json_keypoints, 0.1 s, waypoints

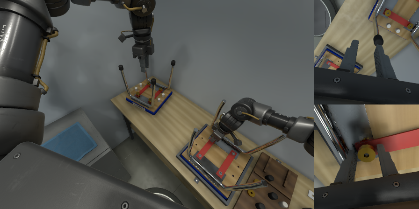R 539 -187 71, 7 3 -100, -86 51 -5, 36. L 601 250 410, 0 -1 -100, 100 -2 0, 29. Base. Camera 124 25 752, 61 21 -76, 32 -95 0
{"right": {"points": [530.3, -190.2, 190.9, 563.0, -201.2, 72.6, 514.8, -172.2, 70.0]}, "left": {"points": [601.0, 250.4, 529.9, 625.7, 249.2, 409.9, 576.5, 250.0, 409.9]}, "base": [0.0, 0.0, 0.000]}

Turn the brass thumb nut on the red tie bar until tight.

{"right": {"points": [529.4, -190.0, 192.1, 566.9, -188.9, 74.7, 511.0, -184.0, 70.4]}, "left": {"points": [599.7, 250.1, 530.0, 625.5, 249.8, 410.2, 576.2, 250.5, 409.7]}}
